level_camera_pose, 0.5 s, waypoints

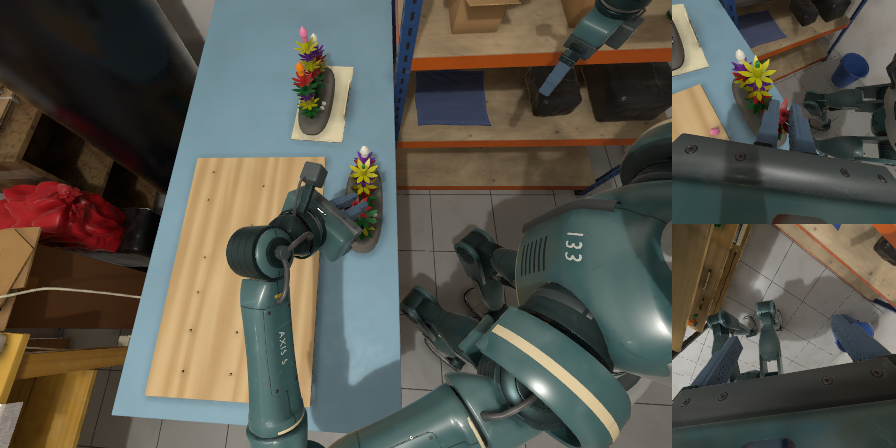R 404 481 472, 0 100 0, 74 0 68, 110. L -7 470 202, 53 64 55, 72 0 -69, 13. Base. Camera 681, -8 94 33, 100 9 0
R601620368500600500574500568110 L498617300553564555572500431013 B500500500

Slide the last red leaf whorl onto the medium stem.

L501620303553564555572500431000
